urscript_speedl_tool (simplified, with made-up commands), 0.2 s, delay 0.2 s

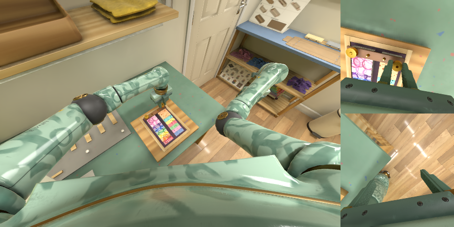R 412 519 375, 0 100 0, 99 0 11, 110. L -48 548 392, -1 100 0, 77 1 63, 22. Base. Camera 636, 0 86 52, 100 0 0

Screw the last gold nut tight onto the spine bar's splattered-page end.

right: speedl(in_tool([0.000, 0.000, 0.000, 0.00, 0.00, 0.00]), a=5)
right: rq_move(0)
left: speedl(in_tool([0.000, 0.002, 0.021, 0.00, 0.00, 0.00]), a=5)
left: rq_move(254)
set_base([0.000, 0.000, 0.00])
